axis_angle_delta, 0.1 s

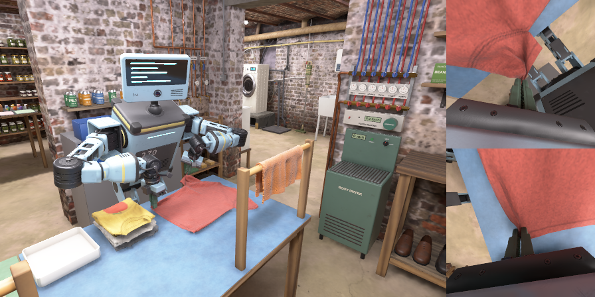R 358 -191 847, -4 0 -100, 99 11 -4, 5. L 240 108 884, -43 -1 -90, -70 -62 34, 3. Base. Camera 1307 -733 1478, -65 69 -32, 73 69 1

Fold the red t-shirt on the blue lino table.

right position: -0.1 0.0 0.0; rotation: 0.14 0.99 0.00 0.5; gripper: 0.6
left position: -0.7 0.0 0.5; rotation: -0.28 0.51 -0.81 4.3; gripper: 0.0
base: 0.0 0.0 0.0
